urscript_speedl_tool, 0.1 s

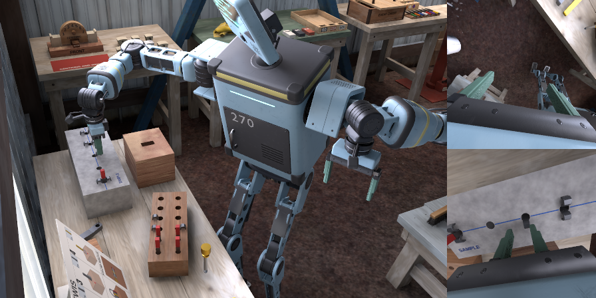R -438 947 1371, 0 100 -1, -40 1 92, 34. L 354 734 915, 0 100 0, -81 0 58, 110. Base. Camera 1095, 2 56 83, 100 -3 0

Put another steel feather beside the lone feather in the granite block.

speedl(in_tool([-0.066, -0.215, -0.013, 0.01, 0.01, 0.22]), a=5) # right
rq_move(175) # right
speedl(in_tool([0.000, 0.000, 0.000, 0.00, 0.00, 0.00]), a=5) # left
rq_move(0) # left
set_base([0.000, 0.000, 0.00])
